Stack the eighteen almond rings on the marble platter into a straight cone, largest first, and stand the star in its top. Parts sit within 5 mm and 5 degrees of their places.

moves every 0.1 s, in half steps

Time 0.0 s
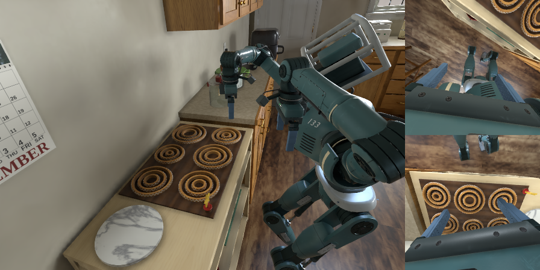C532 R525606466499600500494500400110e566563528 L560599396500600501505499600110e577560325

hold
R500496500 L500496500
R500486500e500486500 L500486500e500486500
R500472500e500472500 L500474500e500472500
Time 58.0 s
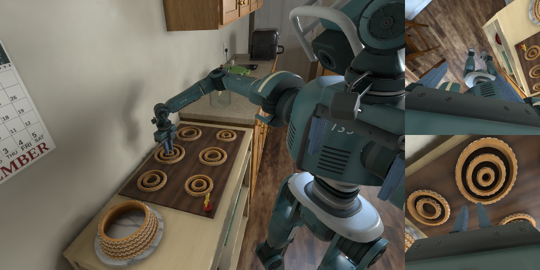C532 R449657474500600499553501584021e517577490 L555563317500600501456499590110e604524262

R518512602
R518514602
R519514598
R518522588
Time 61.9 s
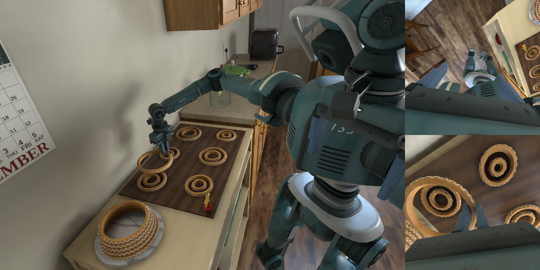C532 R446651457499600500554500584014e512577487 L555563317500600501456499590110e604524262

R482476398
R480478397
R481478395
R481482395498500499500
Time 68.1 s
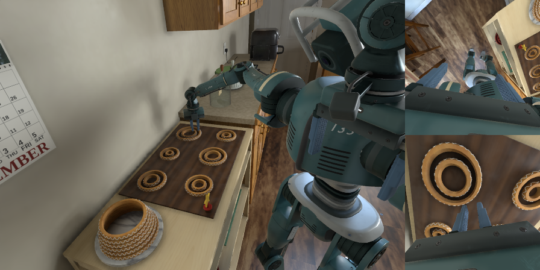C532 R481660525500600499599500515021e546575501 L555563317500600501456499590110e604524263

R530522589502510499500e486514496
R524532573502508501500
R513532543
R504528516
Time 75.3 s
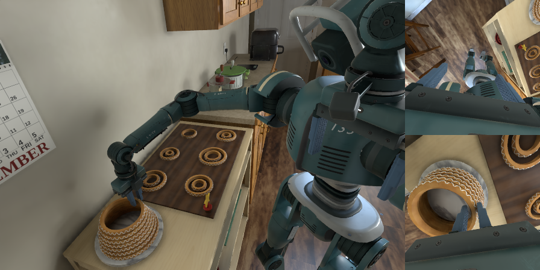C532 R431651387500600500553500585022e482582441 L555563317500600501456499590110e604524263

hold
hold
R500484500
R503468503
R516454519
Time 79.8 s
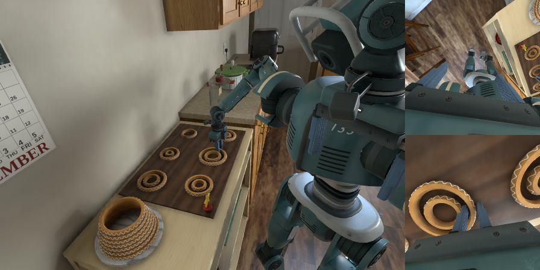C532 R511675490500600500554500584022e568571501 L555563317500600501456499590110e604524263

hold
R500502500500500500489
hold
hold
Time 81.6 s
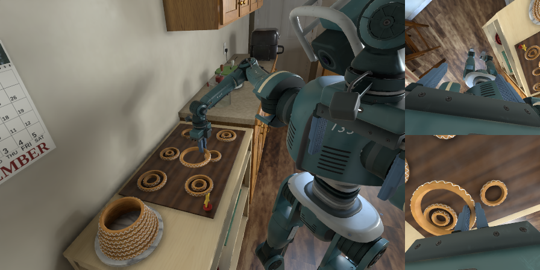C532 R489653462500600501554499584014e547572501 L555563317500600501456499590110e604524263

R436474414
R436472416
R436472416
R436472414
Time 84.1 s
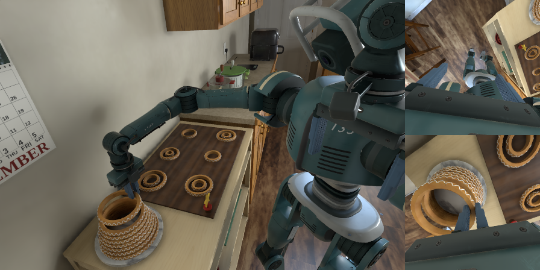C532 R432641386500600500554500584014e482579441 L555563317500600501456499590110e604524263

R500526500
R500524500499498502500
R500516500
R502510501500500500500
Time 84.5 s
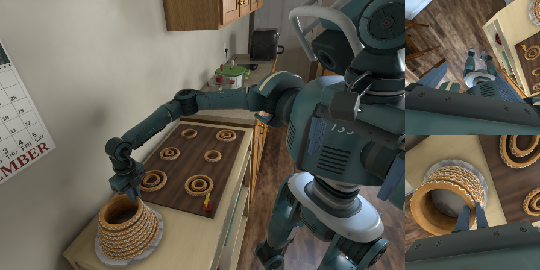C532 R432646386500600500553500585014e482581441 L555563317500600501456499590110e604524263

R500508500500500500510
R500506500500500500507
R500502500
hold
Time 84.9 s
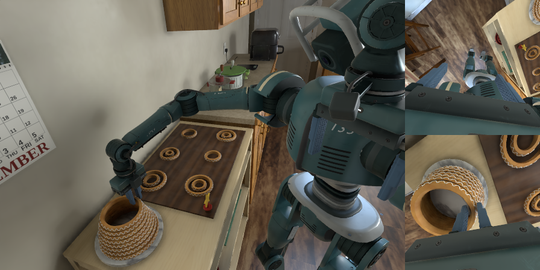C532 R432647386500600500553500585021e482581441 L555563317500600501456499590110e604524263

hold
hold
R500484500
R501468502
R503456519
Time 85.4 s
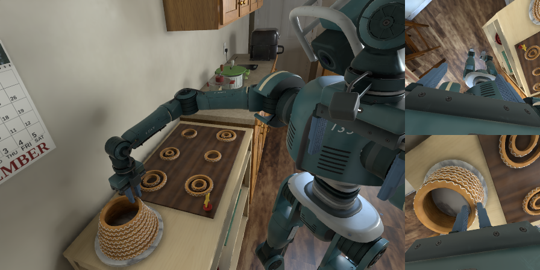C532 R432644386500600500553500585021e482580441 L555563317500600501456499590110e604524263

R505456545
R507480572
R509512591e526496573
R511534598e532502575
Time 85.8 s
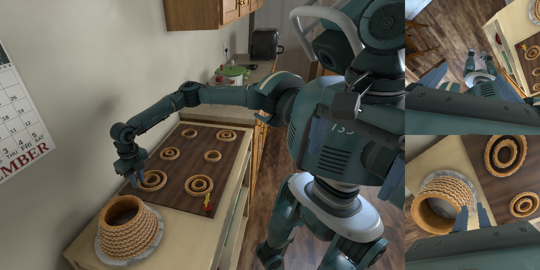C532 R433640400499600500553500585021e486577454 L555563317500600501456499590110e604524263

R511538596
R511542596
R509540596
R511540596
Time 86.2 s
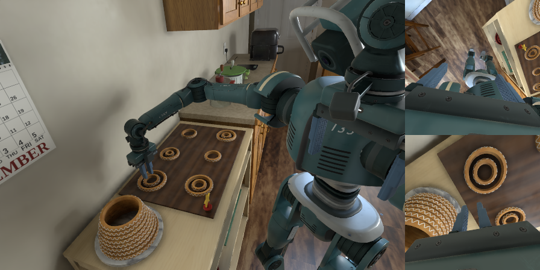C532 R436649421500600500553500585021e493579467 L555563317500600501456499590110e604524263

R511540596
R509540596
R510542592
R510546577
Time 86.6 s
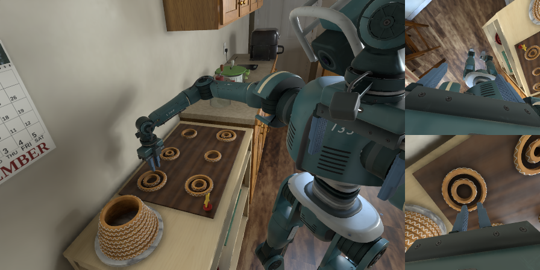C532 R438657442500600500553500585021e501581477 L555563317500600501456499590110e604524263

R507550560
R503542534
R501530513
R500518500
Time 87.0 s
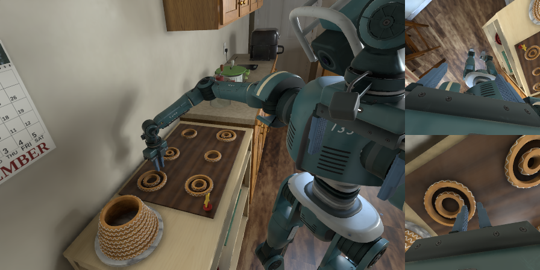C532 R439666450500600500553500585021e503583478 L555563317500600501456499590110e604524263

R500510500
hold
hold
hold
R498510499
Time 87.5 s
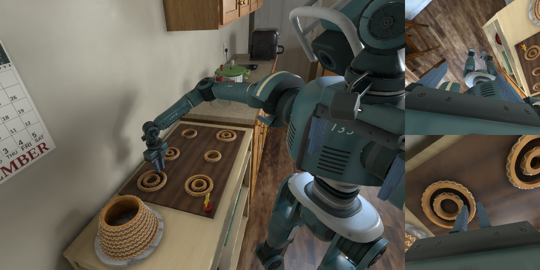C532 R439668450500600500553500585021e502583478 L555563317500600501456499590110e604524263

R498520499
R500528500
R500528500
R499520502
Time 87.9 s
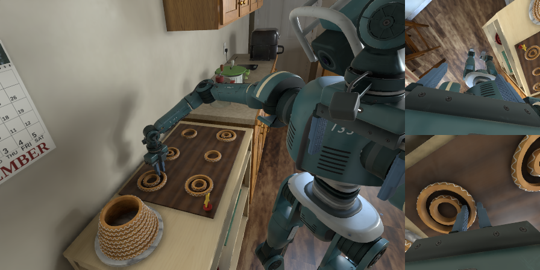C532 R439673450500600500553500585021e501585476 L555563317500600501456499590110e604524263

R500510500
R500504500
hold
hold
R500502500501500498489
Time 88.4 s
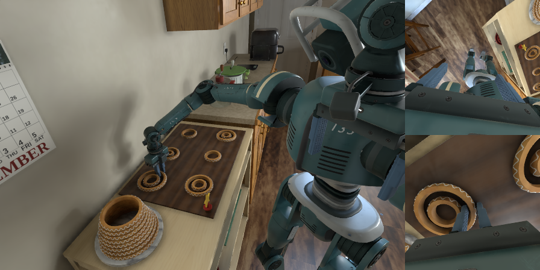C532 R439674450500600500553500585021e501586476 L555563317500600501456499590110e604524263

hold
hold
hold
hold
hold
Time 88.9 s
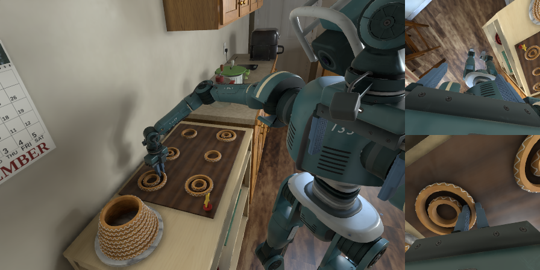C532 R438674450500600500553500585016e501586476 L555563317500600501456499590110e604524263

R501486502
R500464500
R497434487
R497414472e506468510
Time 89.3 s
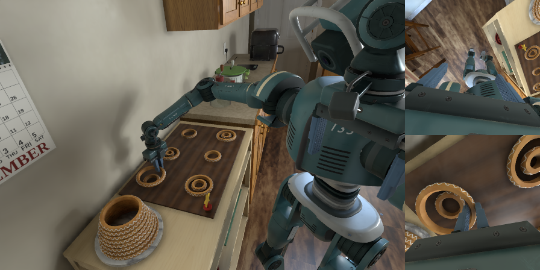C532 R439664449500600500553500585015e502584478 L555563317500600501456499590110e604524263

R493410448
R490418429
R489426418
R491426419498500499500
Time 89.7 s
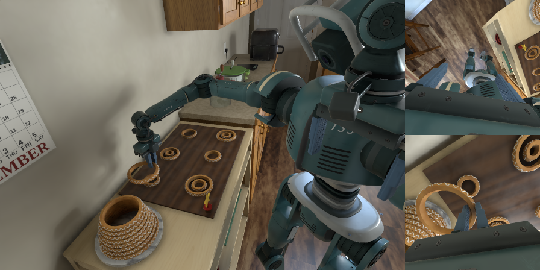C532 R436647434500600500553499585015e499579475 L555563317500600501456499590110e604524263

R489428416
R490436412
R489456402
R487478393
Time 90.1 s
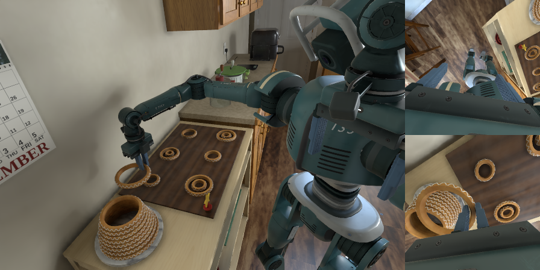C532 R434635414501600500553500585015e492576465 L555563317500600501456499590110e604524263

R486490391e457492422
R485492393
R488494397
R491500411
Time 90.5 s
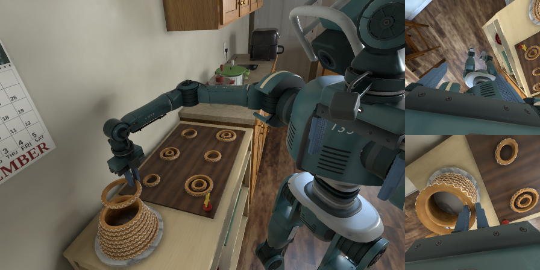C532 R432633391501600500553500585015e484575447 L555563317500600501456499590110e604524263

R493510442
R496518470
R498516491
R501508498
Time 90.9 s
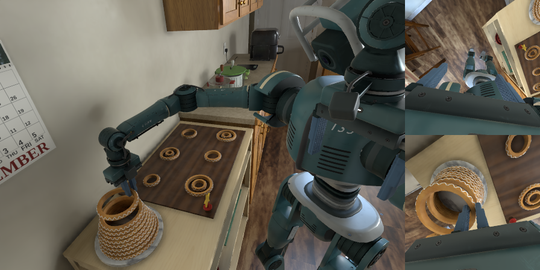C532 R431636385500600500553500584015e482576440 L555563317500600501456499590110e604524263

hold
hold
hold
R499506502
R499516502
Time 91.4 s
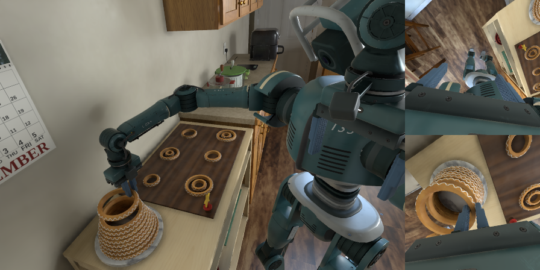C532 R431637385500600500553500585015e482577440 L555563317500600501456499590110e604524263

R500524500
R500524500
R500520500
R500516500
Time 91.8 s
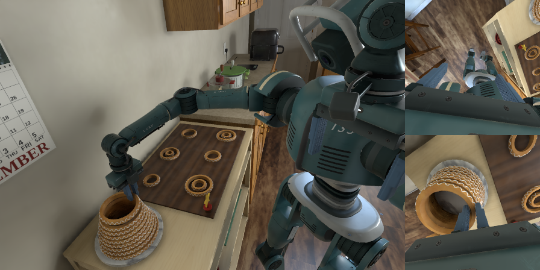C532 R431642385501600500553500585015e482579440 L555563317500600501456499590110e604524263

R500512500
R500508500502500501510
R500504500502500501506
hold
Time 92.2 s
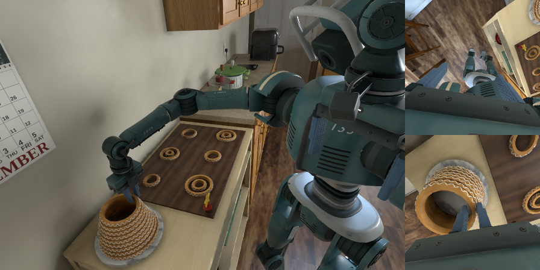C532 R431644385500600501553499585021e482580439 L555563317500600501456499590110e604524263

hold
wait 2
R500484500
R503466503
R519454515
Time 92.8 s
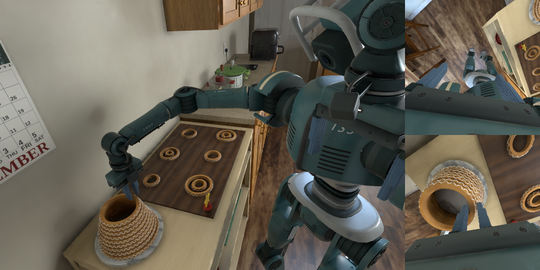C532 R432639386500600500553499585021e482578440 L555563317500600501456499590110e604524263

R539458533
R559486551
R574516565498500499500
R579534569
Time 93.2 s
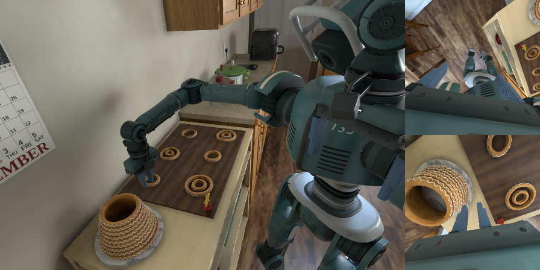C532 R445638397500600500553501585021e487576456 L555563317500600501456499590110e604524263

R579538569
R579540567
R579538567
R579538567
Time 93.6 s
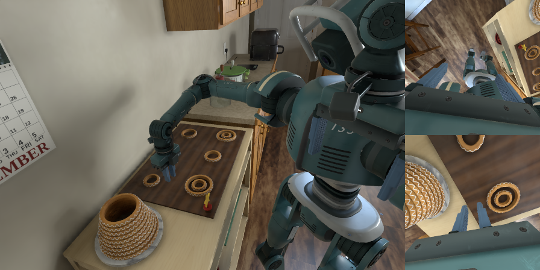C532 R462646412500600500553501585021e498579474 L555563317500600501456499590110e604524262

R579538567
R577538566
R577538568
R577538568
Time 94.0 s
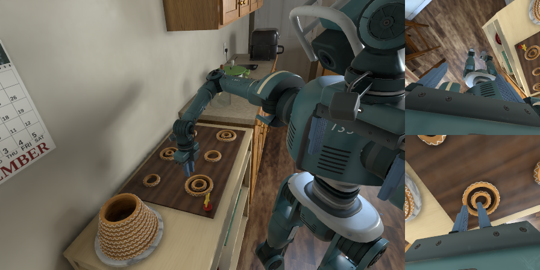C532 R479655426500600500553500585021e513578488 L555563317500600501456499590110e604524262

R575538566
R568542556
R553546543
R530542527
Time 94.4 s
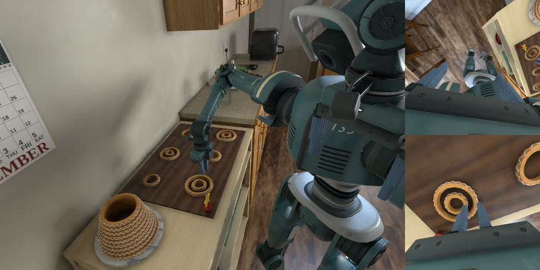C532 R492664437500600500553500585021e526575495 L555563317500600501456499590110e604524263

R511534511
R500520500
R498510499
R500504500
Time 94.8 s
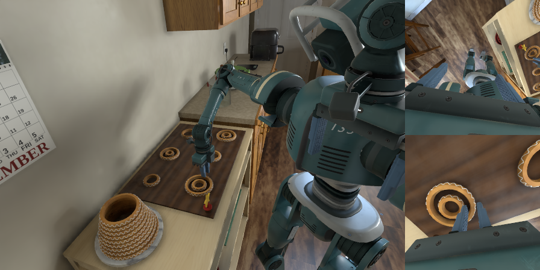C532 R492668438500600500553500585021e525576495 L555563317500600501456499590110e604524263

hold
hold
hold
R500508500
R500518500
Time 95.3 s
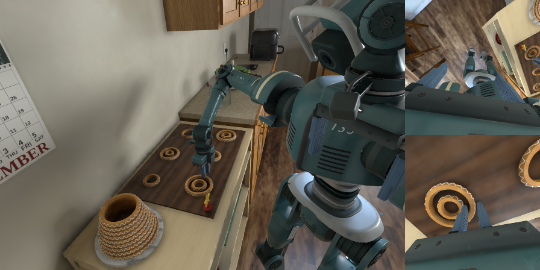C532 R493669438500600500553500585021e525576495 L555563317500600501456499590110e604524263

R499528502
R499528502
R500520500
R501512498
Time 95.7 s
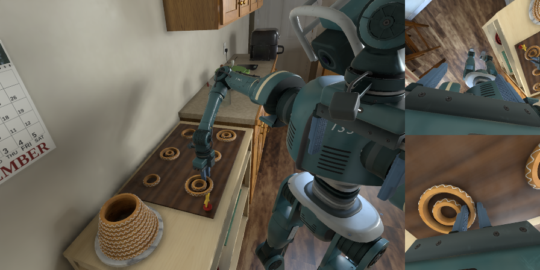C532 R493674438500600500553500585021e522577493 L555563317500600501456499590110e604524263

hold
hold
hold
R499502502500500500489
hold
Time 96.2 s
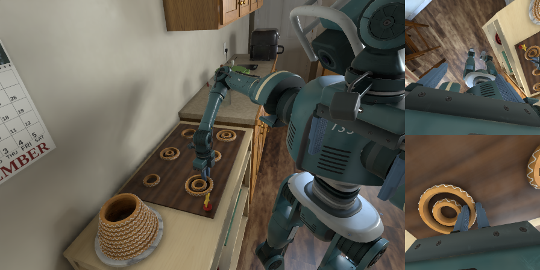C532 R492674438500600499553501585016e522578493 L555563317500600501456499590110e604524263

hold
hold
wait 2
R500484500
R498464499
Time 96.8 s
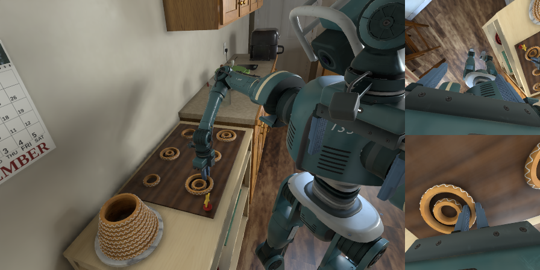C532 R492672438500600500553500585015e523577493 L555563317500600501456499590110e604524263

R487436488
R473418476
R453420458
R437434444
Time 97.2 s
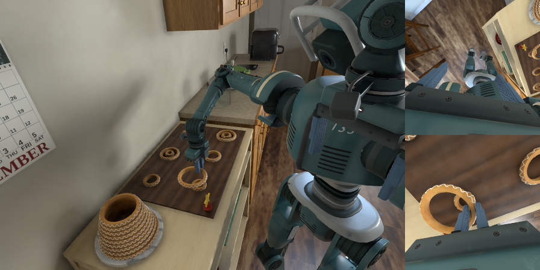C532 R485656431500600500553500585015e523576494 L555563317500600501456499590110e604524263

R428440437
R426440435e428502454
R426440437e429494448
R426440437e433490442
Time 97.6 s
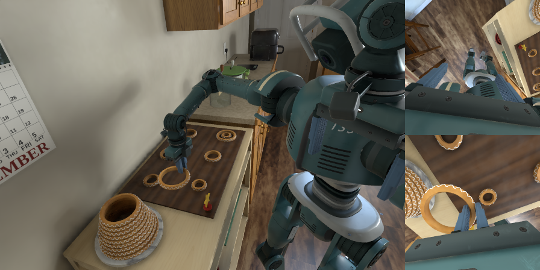C532 R469643418500600500553500585015e508577484 L555563317500600501456499590110e604524262

R428442437e436492437
R426444437e439488434
R423458434e442490424
R418472428e444492416
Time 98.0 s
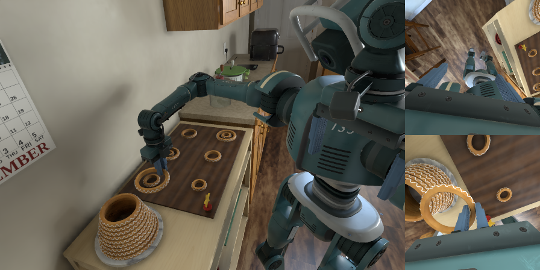C532 R453632403501600500553500585015e494575469 L555563317500600501456499590110e604524263

R416484426e446492407
R416490428
R421496431
R429502440
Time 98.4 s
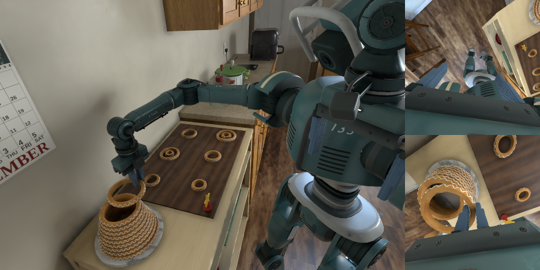C532 R435630388501600500553500585015e484574448 L555563317500600501456499590110e604524263

R453512460
R475520479
R489516495
R498508501
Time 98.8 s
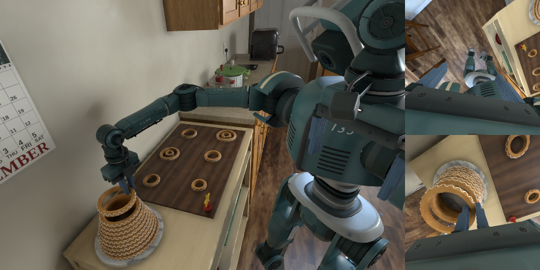C532 R430633384500600500553500585015e482575439 L555563317500600501456499590110e604524263

hold
hold
hold
R500512500
R500524500
